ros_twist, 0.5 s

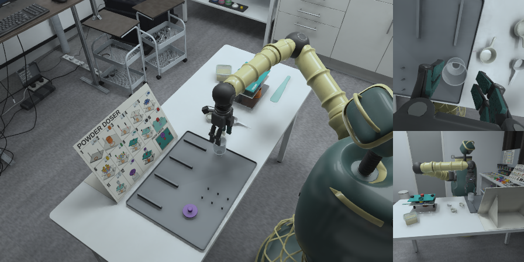R 585 -22 129, 1 0 -100, -8 -100 0, 68. Base. Camera 160 798 1185, 37 -55 -75, -84 -55 -1

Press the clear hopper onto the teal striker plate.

twist: {linear: {x: -0.001, y: 0.005, z: -0.003}, angular: {x: -0.01, y: 0.00, z: 0.01}}
gripper: {position: 0.068}
cmd_vel: {linear: {x: 0.000, y: 0.000}, angular: {z: 0.000}}
